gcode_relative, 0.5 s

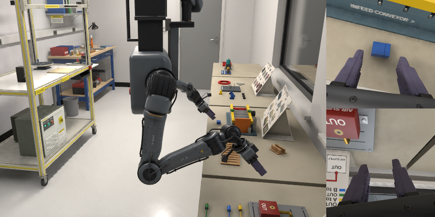R 450 -283 999, 63 -9 -77, -4 99 -15, 40. L 434 671 900, 70 -11 -71, -14 -99 1, 58. Base. Camera 6 -1446 1657, 3 95 -31, 100 -3 0

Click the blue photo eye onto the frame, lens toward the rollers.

T2 G91 G1 X26.6 Y-3.6 Z-33.2 A0.4 B-0.1 C-0.5 S57.7
